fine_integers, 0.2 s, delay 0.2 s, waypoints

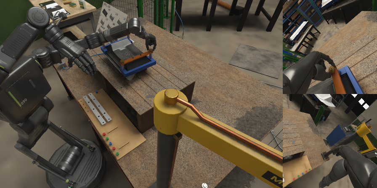R 432 71 638, -1 0 -100, 100 0 -1, 96, tips 15 -12 123, 21 106 124, 4 106 125, -13 107 122, -28 104 102. L 545 633 395, -1 0 -100, -58 -81 0, 1, tips 1 -36 124, 29 -61 126, 6 -44 74, -10 -41 67, -21 -40 60. Base. Camera 885 -399 1090, -27 63 -73, 94 33 -5
43156,7102,63843,-22204,-22215,100,9600,1494,-1202,12307,2112,10563,12425,394,10632,12533,-1255,10667,12163,-2816,10435,10224,54531,63325,39531,29896,-9610,-138,140,137,-3626,12431,2891,-6135,12579,646,-4398,7444,-970,-4122,6714,-2093,-3987,6019,0,0,0

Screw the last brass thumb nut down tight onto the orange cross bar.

43170,7099,63842,-22204,-22213,34,9600,1492,-1200,12307,2112,10562,12425,393,10631,12533,-1256,10666,12164,-2816,10434,10224,54489,63298,39619,29929,-9639,63,465,-363,-3326,12431,3191,-6335,12578,643,-4397,7453,-974,-4120,6642,-2068,-3990,6027,3,19,-2
